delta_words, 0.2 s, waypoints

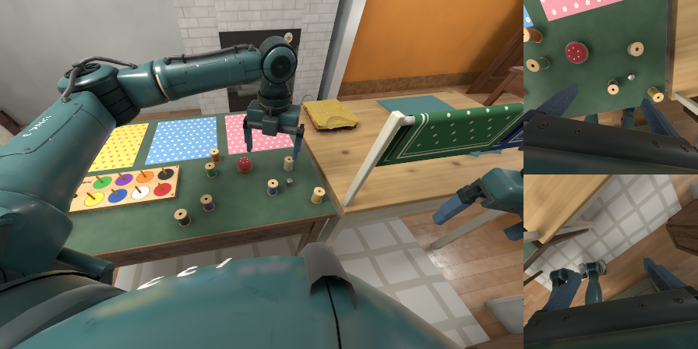R 403 325 165, 0 100 0, 97 0 -26, 110. L 27 320 372, 0 100 0, 97 0 -26, 110. Base. Head 15 48. Camera 1242, 0 74 67, 100 0 0

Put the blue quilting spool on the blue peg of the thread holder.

R right 0 L down 2 near 1 ccw 1 close 13 B500500500
